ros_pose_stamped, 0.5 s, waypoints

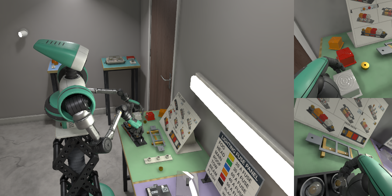R 404 -3 50, 2 0 -100, 87 -49 2, 14, tips 7 32 123, 24 59 125, 7 63 126, -10 43 56, -22 42 51. L 475 264 36, 2 -45 -89, -100 -4 -1, 69, tips 15 -5 124, 24 -89 126, 6 -89 126, -10 -40 66, -21 -39 60. Base. Camera 9 -1458 1124, 27 84 -46, 96 -29 2
right_pose: {position: {x: 0.4036, y: -0.0033, z: 0.0495}, orientation: {x: 0.864, y: 0.504, z: 0.008, w: 0.005}}
right_gripper: {position: 0.0143}
right_thumb: {thumb_x: 0.0071, thumb_y: 0.0316, thumb_z: 0.1231}
right_index: {index_x: 0.0239, index_y: 0.0589, index_z: 0.1249}
right_middle: {middle_x: 0.0065, middle_y: 0.0630, middle_z: 0.1255}
right_ring: {ring_x: -0.0099, ring_y: 0.0435, ring_z: 0.0555}
right_little: {little_x: -0.0219, little_y: 0.0415, little_z: 0.0507}
left_pose: {position: {x: 0.4749, y: 0.2644, z: 0.0360}, orientation: {x: 0.701, y: -0.675, z: 0.168, w: 0.158}}
left_gripper: {position: 0.0687}
left_thumb: {thumb_x: 0.0147, thumb_y: -0.0050, thumb_z: 0.1244}
left_index: {index_x: 0.0238, index_y: -0.0887, index_z: 0.1256}
left_middle: {middle_x: 0.0064, middle_y: -0.0887, middle_z: 0.1255}
left_ring: {ring_x: -0.0096, ring_y: -0.0399, ring_z: 0.0661}
left_little: {little_x: -0.0209, little_y: -0.0387, little_z: 0.0598}
base: {forward: 0.0000, left: 0.0000, turn_left: 0.000}

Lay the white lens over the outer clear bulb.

right_pose: {position: {x: 0.4024, y: -0.0071, z: 0.0475}, orientation: {x: 0.866, y: 0.500, z: 0.004, w: 0.005}}
right_gripper: {position: 0.0165}
right_thumb: {thumb_x: 0.0073, thumb_y: 0.0301, thumb_z: 0.1232}
right_index: {index_x: 0.0242, index_y: 0.0600, index_z: 0.1249}
right_middle: {middle_x: 0.0065, middle_y: 0.0640, middle_z: 0.1256}
right_ring: {ring_x: -0.0101, ring_y: 0.0437, ring_z: 0.0554}
right_little: {little_x: -0.0214, little_y: 0.0415, little_z: 0.0507}
left_pose: {position: {x: 0.4749, y: 0.2644, z: 0.0360}, orientation: {x: 0.703, y: -0.671, z: 0.169, w: 0.164}}
left_gripper: {position: 0.0564}
left_thumb: {thumb_x: 0.0148, thumb_y: -0.0142, thumb_z: 0.1244}
left_index: {index_x: 0.0238, index_y: -0.0837, index_z: 0.1256}
left_middle: {middle_x: 0.0064, middle_y: -0.0822, middle_z: 0.1256}
left_ring: {ring_x: -0.0096, ring_y: -0.0399, ring_z: 0.0655}
left_little: {little_x: -0.0209, little_y: -0.0387, little_z: 0.0588}
base: {forward: -0.0001, left: 0.0000, turn_left: 0.000}
